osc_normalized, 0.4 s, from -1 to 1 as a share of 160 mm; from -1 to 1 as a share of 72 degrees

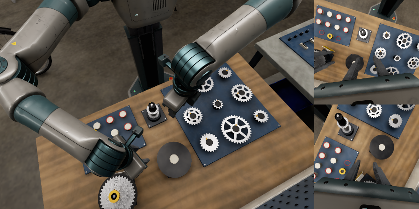R 684 -244 171, -8 19 -98, 92 39 0, 50. L 591 -61 273, -8 -4 -100, -51 86 1, 50. Base. Camera 796 -178 799, -42 9 -90, 33 94 -6

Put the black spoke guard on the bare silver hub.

[0.142, 0.088, -0.228, 0.020, 0.005, -0.090, 0.22, 0.337, 0.100, -0.440, -0.037, 0.034, 0.327, 0.22, 0.000, 0.000, 0.000]
